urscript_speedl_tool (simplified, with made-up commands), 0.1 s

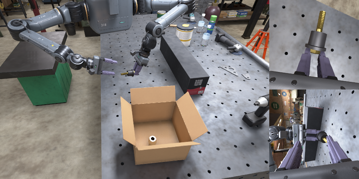R -122 560 817, 92 32 21, -24 91 -34, 60. L 8 640 886, -38 91 -15, -37 0 93, 21. Base. Camera 811, 0 67 74, 100 0 0

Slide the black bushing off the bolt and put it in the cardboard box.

right: speedl(in_tool([-0.063, 0.109, 0.050, 0.38, 0.18, 0.51]), a=5)
right: rq_move(92)
left: speedl(in_tool([0.000, 0.000, 0.000, 0.00, 0.00, 0.00]), a=5)
left: rq_move(255)
set_base([0.000, 0.000, 0.00])
